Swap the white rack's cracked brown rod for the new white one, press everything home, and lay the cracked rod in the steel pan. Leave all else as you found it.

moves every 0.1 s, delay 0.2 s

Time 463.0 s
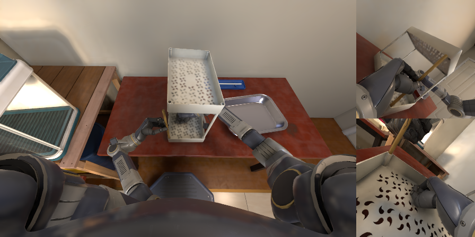C559 R501667346465594502407465510000t534569597i521547559m506540564r490537559l478537554e584614283 L486624317599487492494515401003t515463624i516444625m504446625r488450621l472449609e480623237 E500559

L500498486513499500500
L500499488512500500500
L499499499502500500500e494502495
L499499509492501499500i503521490m500509495r501503499e491503495
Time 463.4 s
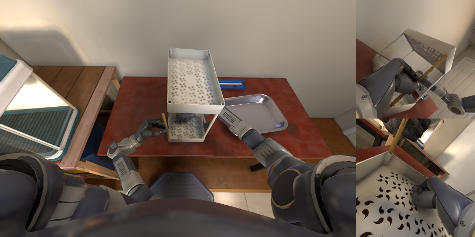C559 R501667346465593502407465510000t534569597i521548559m506540564r490537559l478537554e584614283 L486624312599489491495530405003t514463624i516444625m504446625r487450621l472449609e481622236 E500559

L499499514487501499500
L500499514487500500500
L500498504497500500500i499518492m501507496
Ri500500499 L499498492509500500500
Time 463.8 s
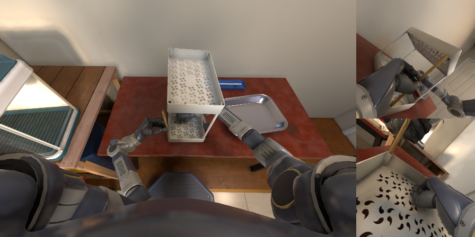C559 R501667346465593502407465510000t534569597i521548559m506540564r490537559l478537554e584614283 L486624317599487492494515401003t515464625i522445625m504447624r488451621l472449609e478623235 E500559

Rt499479516 L499498487514499500500i497516493
L500498488513499500500i494514493m500505497
L500498498504500499500
L500499509493501499500t504464482i496517492
